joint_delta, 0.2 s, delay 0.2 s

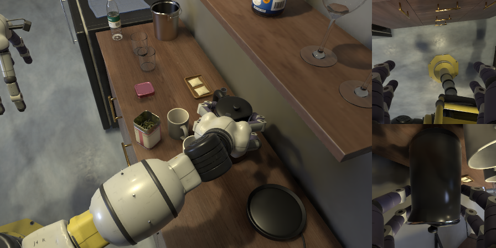R joints 96 -1 -77 27 -60 54 43, 1087 128 159, 38 78 -51, -90 43 0, 121, tips 30 -68 235, 29 78 235, -29 72 235, -29 -62 234. L joints 145 46 -98 121 -42 98 -4, 391 257 250, 0 0 -100, 18 -98 0, 202, tips 29 117 235, 29 -117 235, -29 -117 235, -29 117 234. Torso joints 428. Camera 874 -523 884, 6 66 -75, 100 -7 1

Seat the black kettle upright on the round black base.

R533591429657435409696485t500517498i500466498m500467496r500535493 L500501500501500500500500
